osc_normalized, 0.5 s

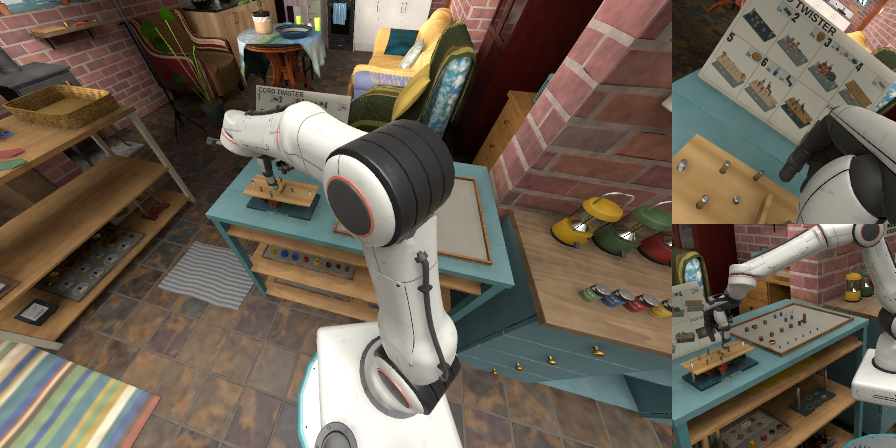R 657 285 131, 7 1 -100, 93 -35 6, 35, tips 21 27 176, 21 104 178, 9 62 105, -14 57 93, -31 55 85. Base. Head -6 51. Camera 17 150 645, 62 -6 -78, -10 -100 0

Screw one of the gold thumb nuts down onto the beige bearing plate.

[-0.119, -0.381, 0.122, -0.017, 0.015, 0.337, 0.61, 0.001, 0.000, -0.004, 0.003, -0.011, 0.001, 0.000, 0.000, 0.000, 0.000, 0.000, 0.000, 0.000, 0.000, 0.000, 0.000, 0.000, 0.000, 0.000, 0.000]
